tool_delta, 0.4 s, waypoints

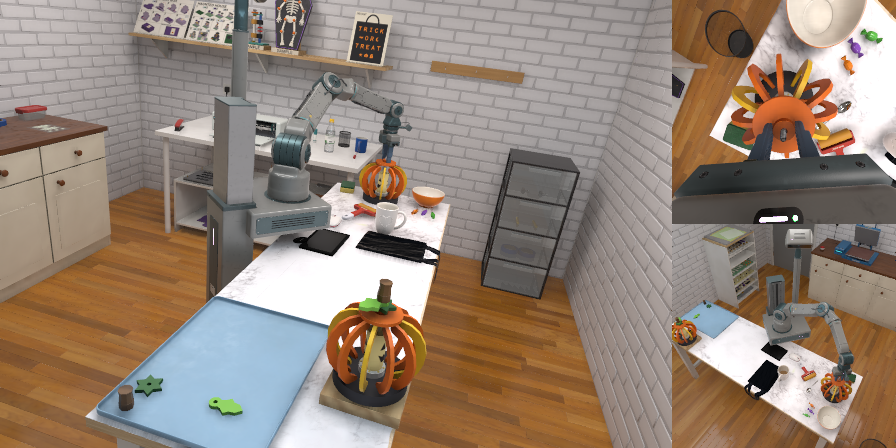R 288 541 2140, 1 100 1, 39 1 -92, 31. Base. Camera 738, 4 38 92, 99 -11 0

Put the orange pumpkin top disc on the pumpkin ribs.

R500500508501500500490 B500500500
